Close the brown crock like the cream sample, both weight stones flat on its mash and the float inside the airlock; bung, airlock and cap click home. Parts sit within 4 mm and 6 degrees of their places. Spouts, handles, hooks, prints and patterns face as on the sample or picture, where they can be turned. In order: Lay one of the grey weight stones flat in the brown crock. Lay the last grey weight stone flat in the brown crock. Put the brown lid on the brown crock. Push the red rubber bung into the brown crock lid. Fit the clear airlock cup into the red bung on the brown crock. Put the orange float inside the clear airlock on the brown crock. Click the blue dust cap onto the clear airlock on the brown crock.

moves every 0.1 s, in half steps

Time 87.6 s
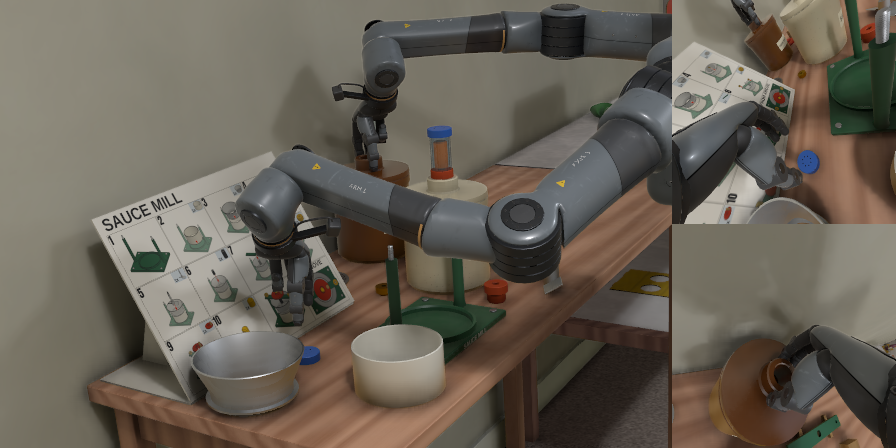C516 R503612741500600500479500598047t517512624i526576625m506575625r487542557e598558732 L470637619500600500495500400057t517490624i527417625m506416624r487460567e547599562

Rt500499500i500501500m500501500 L502516499
Rt500499500i500502500m500502500 L502518499
Rt500498500i500503500m500503500
Rt500494500i501508500m500510500r500499503
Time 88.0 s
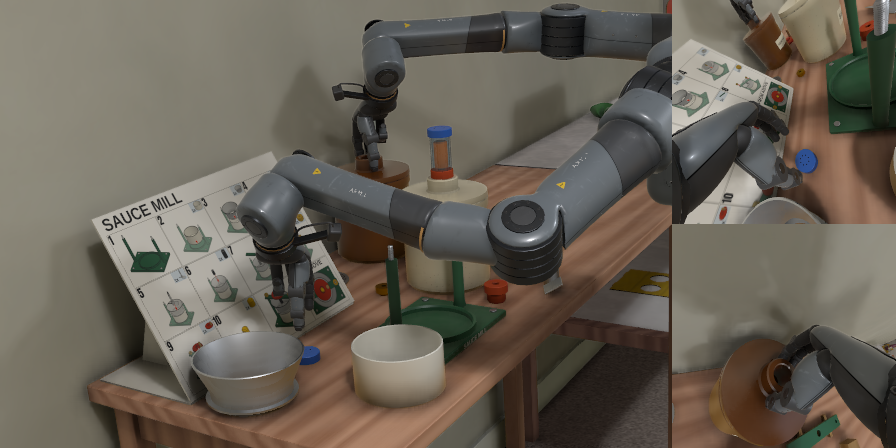C516 R503612741500600500479500598052t517509624i526578625m506577625r487542557e598558732 L470639619500600500495500400057t517490624i527417625m506416624r487460567e547600562

R501496502t500495500i501509500m500510500r500499505
R500480500t500498500r500499505
R501462497t500501500r500499506
R507450489501494502500
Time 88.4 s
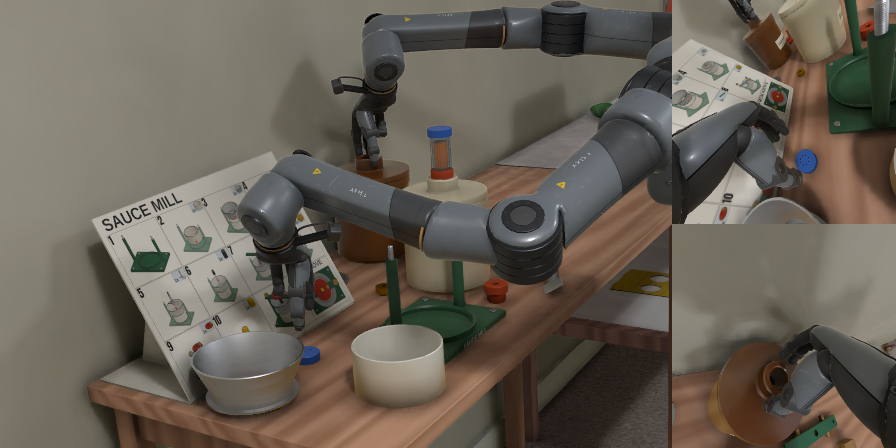C516 R503608741500600500479500598065t517505624i527587625m506587625r487541563e598556731 L470639619500600500495500400057t517490624i527417625m506416624r487460567e547600562

R516444476501488502500t500503500i500498500m500497500r500500504
R530444454502478499500t500505500i500496500m500496500
R540444431503468498500m500496500r500500501
R548446420504462500500i500499500
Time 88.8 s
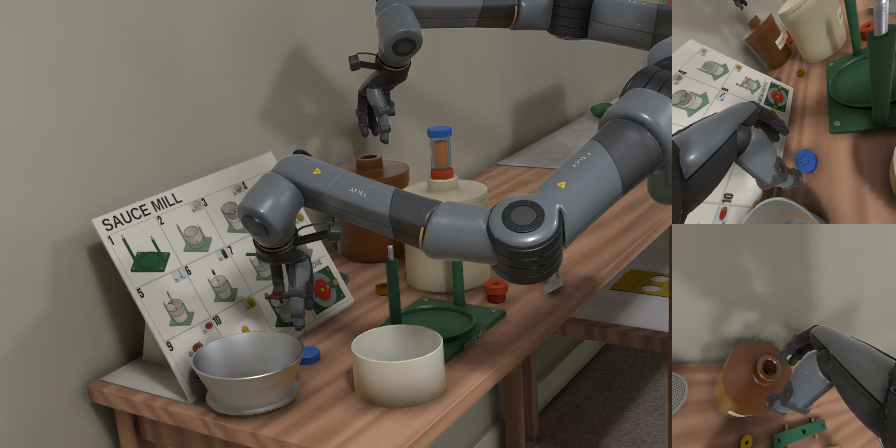C516 R509596732499600502464498593058t517510624i527584625m506583625r487540567e604549738 L470639619500600500495500400057t517490624i527417625m506416624r487460567e547600562

R550446416503462498500t500510500i500496500m500494499r500500498
R550448416505460497500t500502500i500499500m500498500r500500499
R549450415505460497500t500499500m500501500r500500501
R551456414502460496500r500500501e521482511
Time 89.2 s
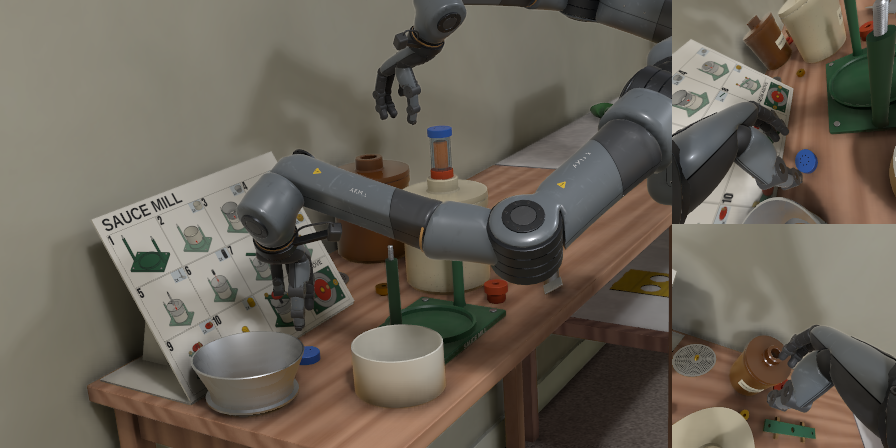C516 R520585714499600506438495578051t517514624i527582625m506581625r487540566e610542742 L470639619500600500495500400057t517490624i527417625m506416624r487460567e547600562

R551464414502460496500e514488508
R552478412504458495500
R553490410504458495500
R553500410504458495500
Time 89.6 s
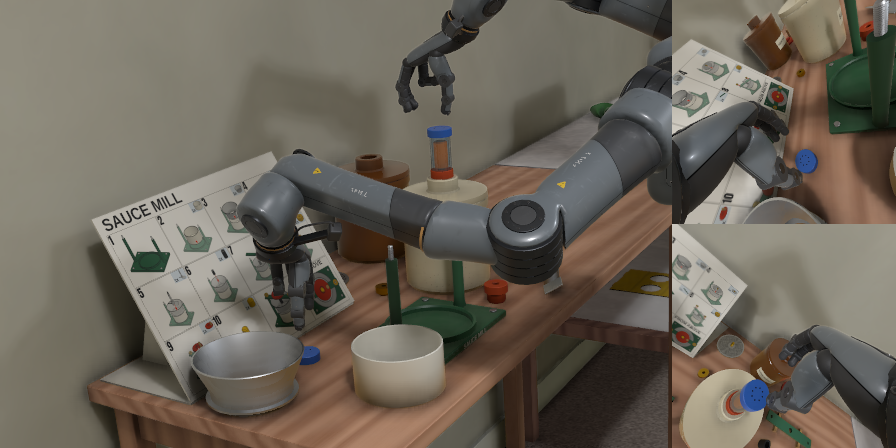C516 R531580695499600509417495555055t517512624i527582625m506582625r487540567e613539744 L470639619500600500495500400057t517490624i527417625m506416624r487460567e547600562

R553506410503458493500
R551520411503458493500
R549536415503460493500
R540564431502466496500
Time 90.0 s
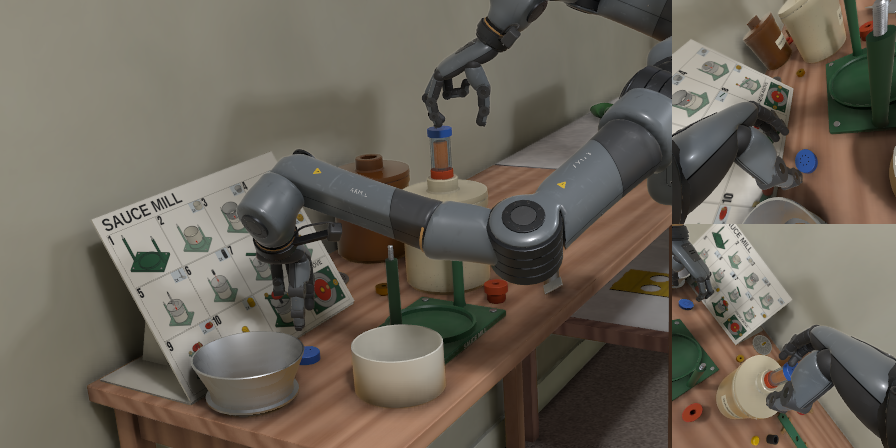C516 R543584676500599512404497527055t517511624i527582625m506582625r487540567e611540742 L470639619500600500495500400057t517490624i527417625m506416624r487460567e547600562

R534588444502472496500
R528604453500478496500 L498500501
R521608462501482497500
R517612471501486497500
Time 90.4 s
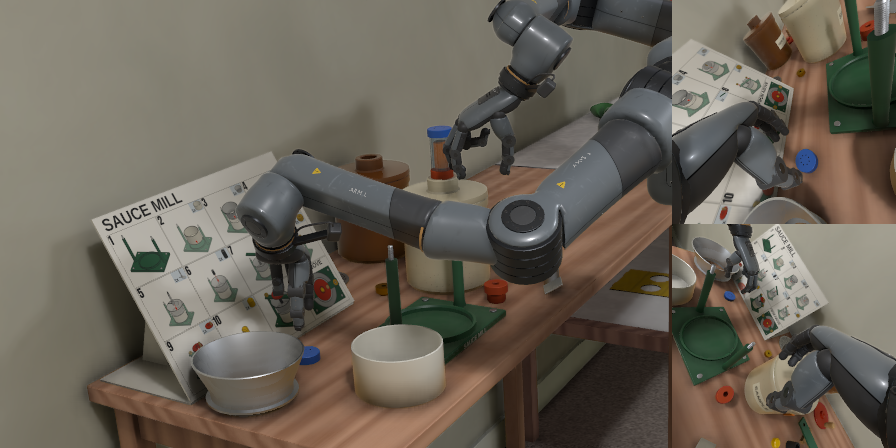C516 R549605665500599514400499509055t517511624i527582625m506582625r487540567e606547740 L470639619500600500495500400057t517490624i527417625m506416624r487460567e547600562

R514614480501492497500
R507608489500496500500
R504596495
R502574499e491544496
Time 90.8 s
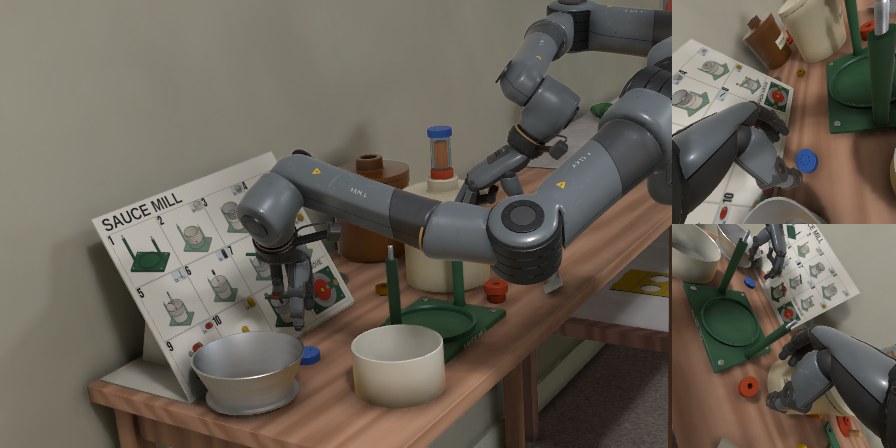C516 R551628662501599514400500505055t517511624i527582625m506582625r487540567e602557738 L470639619500600500495500400057t517490624i527417625m506416624r487460567e547600562

R500546500
R500522500
hold
hold
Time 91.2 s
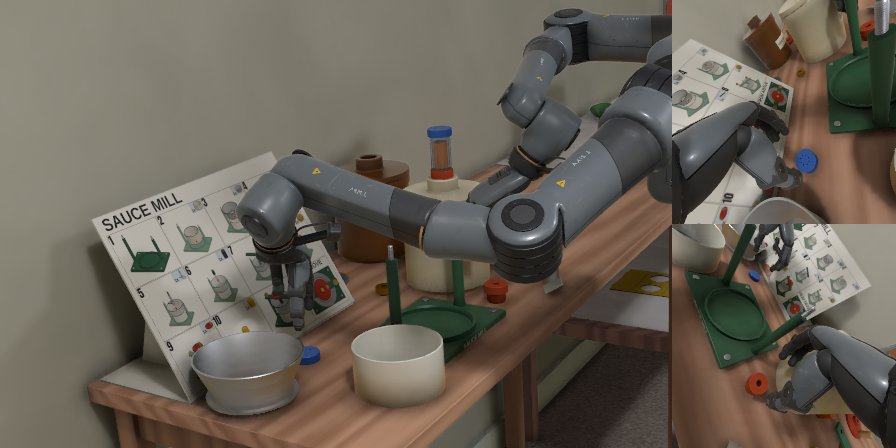C516 R551635662500599514400500505055t517511624i527582625m506582625r487540567e601562737 L470639619500600500495500400057t517490624i527417625m506416624r487460567e547599562

hold
hold
R501524502
R498548501
R498562501
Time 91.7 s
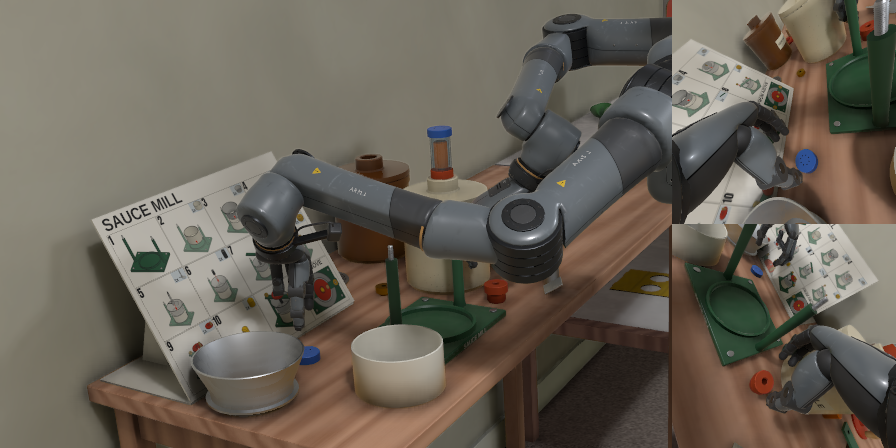C516 R550641662500599514400500505055t517511624i527582625m506582625r487540567e601564737 L470639619500600500495500400057t517490624i527417625m506416624r487460567e547599562

R500564500
R500552500
R500534500500498500500
R501518502
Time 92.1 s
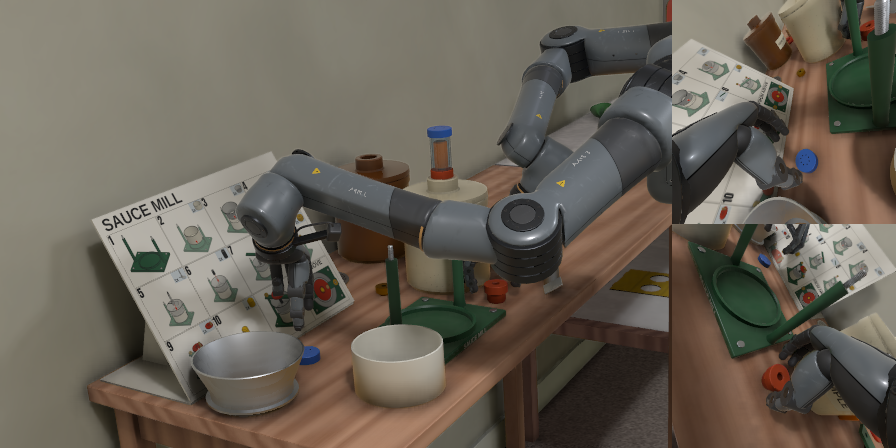C516 R550651663501599514400500504055t517511624i527582625m506582625r487540567e600570735 L470639619500600500495500400057t517490624i527417625m506416624r487460567e547599562

hold
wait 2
R500500500t500505500i500495500m500495500
hold
Rt500505500i500495500m500495500
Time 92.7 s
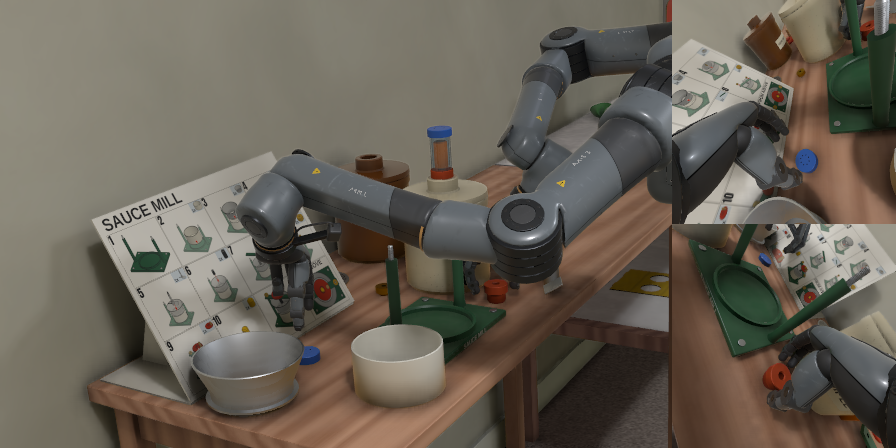C516 R550652663500599514400500504048t517515624i526579625m506579625r487540567e600570735 L470639619500600500495500400057t517490624i527417625m506416624r487460567e547599562

Rt500504500i499494500m500495500
Rt500504500i499494500m500495500
Rt500504500i499494500m500495500
Rt500504500i499494500m500495500
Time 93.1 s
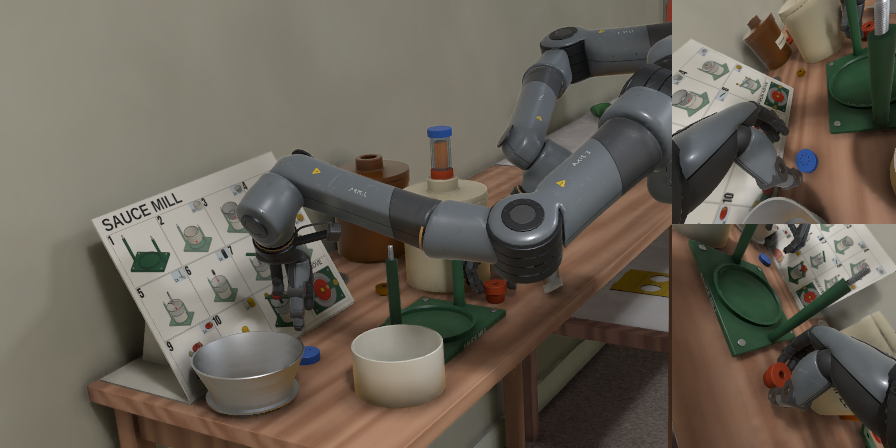C516 R550652663500599514400500504037t517519624i526572625m506573625r487540567e600570735 L470639619500600500495500400057t517490624i527417625m506416624r487460567e547599562

Rt500501500i500498500m500495500
Rm500495500
R500498500t500500499m500495500
R500478500t501509499i499494499m500498499
